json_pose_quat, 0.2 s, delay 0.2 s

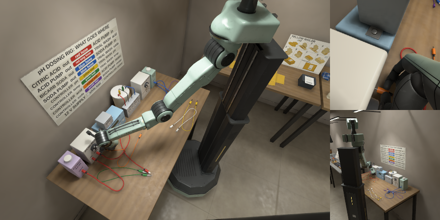R 714 137 904, 45 19 -87, -51 -75 -43, 0, tips 21 44 128, 25 67 131, 8 53 76, -13 51 68. Base. Camera 395 678 1976, -7 -62 -78, -100 8 3
{"arm": {"position": [0.714, 0.137, 0.904], "rotation": [0.167, -0.915, 0.314, -0.191], "gripper": 0.000, "thumb": [0.021, 0.044, 0.128], "index": [0.025, 0.067, 0.131], "middle": [0.008, 0.053, 0.076], "ring": [-0.013, 0.051, 0.068]}, "base": [0.000, 0.000, 0.000]}

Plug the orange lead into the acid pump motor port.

{"arm": {"position": [0.726, 0.131, 0.906], "rotation": [0.164, -0.913, 0.316, -0.198], "thumb": [0.027, 0.064, 0.117], "index": [0.029, 0.047, 0.117], "middle": [0.008, 0.054, 0.076], "ring": [-0.013, 0.051, 0.067]}, "base": [0.000, 0.000, 0.001]}
